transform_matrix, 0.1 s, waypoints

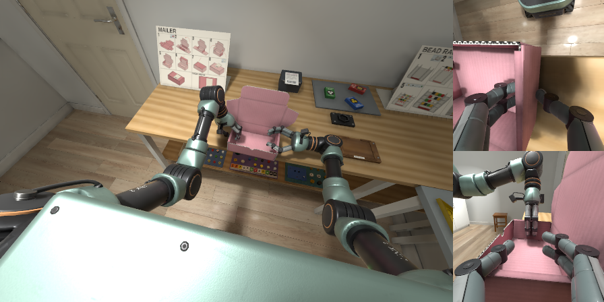R 564 -78 76, 0 100 -7, 99 1 11, 41, tips 0 -30 146, 12 28 147, -12 29 146. L 576 91 28, 3 -34 -94, 7 94 -34, 22, tips 0 19 145, 12 -20 146, -12 -20 146. Base. Head 13 57. Camera 117 16 619, 53 12 -84, 22 -97 0
right matrix: -0.111 0.994 -0.005 0.564 0.068 0.012 0.998 -0.078 0.992 0.110 -0.069 0.076; gripper: 0.041; thumb: 0.000 -0.030 0.146; index: 0.012 0.028 0.147; middle: -0.012 0.029 0.146
left matrix: -0.997 0.067 0.030 0.576 0.053 0.937 -0.344 0.091 -0.051 -0.342 -0.938 0.028; gripper: 0.022; thumb: 0.000 0.019 0.145; index: 0.012 -0.020 0.146; middle: -0.012 -0.020 0.146
base: 0.000 0.000 0.000
head: 0.226 1.000

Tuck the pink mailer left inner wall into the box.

right matrix: -0.127 0.992 -0.005 0.562 0.056 0.012 0.998 -0.079 0.990 0.126 -0.058 0.064; gripper: 0.042; thumb: 0.000 -0.029 0.146; middle: -0.012 0.028 0.146
left matrix: -0.997 0.067 0.027 0.578 0.053 0.937 -0.345 0.092 -0.048 -0.343 -0.938 0.024; gripper: 0.007; thumb: 0.000 0.007 0.141; index: 0.012 -0.010 0.143; middle: -0.012 -0.013 0.144
